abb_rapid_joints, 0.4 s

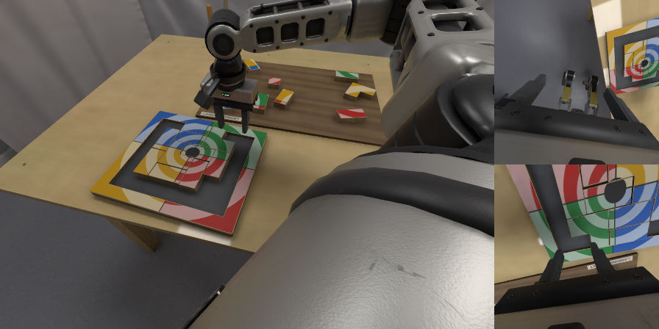R joints 96 69 -104 112 86 -82 105, 402 -323 836, 3 -5 -100, 88 47 0, 51. L joints 127 33 -99 100 -57 96 -113, 388 111 1069, 0 0 -100, 0 -100 0, 110. Torso joints 327. Base. Head -46 52. Camera 93 -54 1193, 43 -45 -78, -72 -70 0
T_ROB_R: MoveAbsJ [96.0,68.8,-104.1,112.1,85.8,-82.1,105.5], vmax, fine, tool0;
T_ROB_R: g_MoveTo 50.8;
T_ROB_L: MoveAbsJ [127.4,32.8,-99.1,100.3,-57.3,96.0,-113.3], vmax, fine, tool0;
T_ROB_L: g_MoveTo 110.0;
Set_torso [326.8];
Set_base [0.0,0.0,0.0];
Set_head [-45.7,51.6];

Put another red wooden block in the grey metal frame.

T_ROB_R: MoveAbsJ [98.4,72.4,-106.2,96.5,83.8,-80.9,85.8], vmax, fine, tool0;
T_ROB_L: MoveAbsJ [127.6,32.8,-99.1,99.9,-57.1,96.2,-113.4], vmax, fine, tool0;
Set_torso [324.2];
Set_base [-0.1,0.1,0.0];
Set_head [-45.6,51.5];
